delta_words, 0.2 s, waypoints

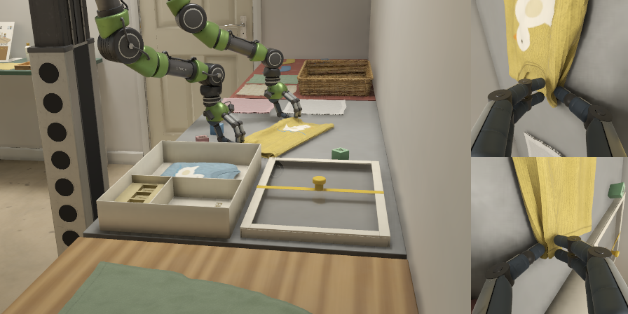R -13 529 1720, 54 74 -40, 60 -67 -44, 13, tips 0 -16 145, 12 15 146, -12 14 146. L 207 528 2024, 54 74 -40, -60 67 43, 13, tips 0 15 145, 12 -14 146, -12 -14 146. Base. Camera 560, -1 32 95, 100 3 0

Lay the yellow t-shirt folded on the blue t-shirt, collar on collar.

R up 1 open 9t500495501i500505500m500505500 L up 2 open 10t500505501i500495500m500495500
